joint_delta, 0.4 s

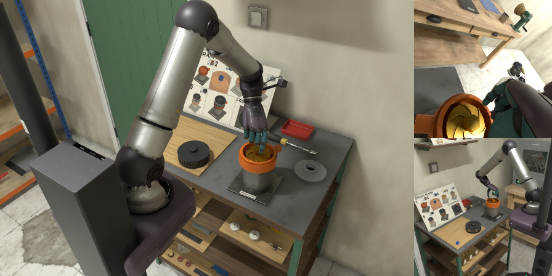R joints 7 40 4 92 153 -79 -30, 467 -115 198, 0 0 -100, -78 -63 0, 40, tips 15 9 124, 15 85 126, 6 44 74, -10 40 66, -21 40 59. Torso joints 813. Base. Camera -318 -475 896, 64 46 -62, 56 -83 -4

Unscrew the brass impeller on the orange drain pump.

R498497502510486512488492t500506500i501494500m500500500r500500500l500500500 B500500500
